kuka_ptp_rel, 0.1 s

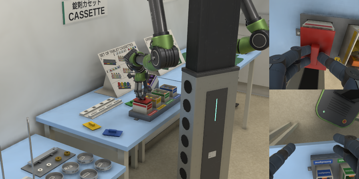R joints -26 -40 123 -40 -81 -88, 221 -229 154, 0 1 -100, -49 87 1, 68, tips 0 -43 145, 12 42 147, -12 42 147. L joints -2 -31 112 35 -72 117, 249 156 116, -18 2 -98, 48 -87 -10, 9, tips 0 14 145, 12 -12 147, -12 -13 146. Torso joints 829. Base. Camera -1414 1069 860, 83 -43 -35, -46 -89 0

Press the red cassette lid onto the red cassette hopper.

R: GRIP(68.1)
L: PTP_REL {A1 0.14, A2 0.21, A3 -0.89, A4 0.15, A5 0.48, A6 -0.52}
L: GRIP(0.0)
